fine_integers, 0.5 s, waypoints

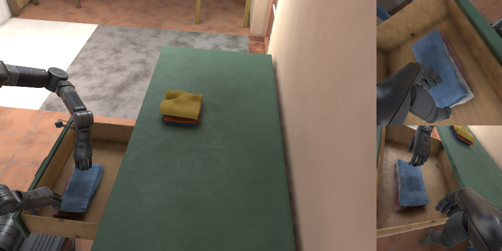R 394 -154 842, -7 5 -100, 58 82 0, 43, tips 15 18 125, 21 76 125, 4 75 125, -12 75 122, -27 78 110. L 388 174 726, -15 26 -95, -13 95 28, 52, tips 15 -13 124, 21 -80 125, 4 -81 125, -13 -81 122, -27 -83 109. Base. Camera 967 -752 1878, -7 73 -68, 99 12 2
39407,-15433,84182,-9257,-29125,-378,4264,1519,1787,12456,2075,7565,12516,417,7537,12529,-1241,7544,12157,-2724,7751,10966,38753,17404,72614,2282,-29741,-4180,5227,1482,-1319,12447,2080,-8027,12507,390,-8067,12529,-1270,-8078,12171,-2722,-8289,10932,0,0,0

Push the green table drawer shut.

39382,-15401,84200,-9260,-29132,-369,4183,1510,1805,12454,2068,7587,12520,419,7543,12525,-1238,7540,12156,-2757,7709,10915,37905,18586,75018,3733,-29597,-1244,5231,1460,-1315,12448,2076,-8103,12574,380,-8075,12529,-1279,-8112,12119,-2759,-8218,10898,2,-1,-1
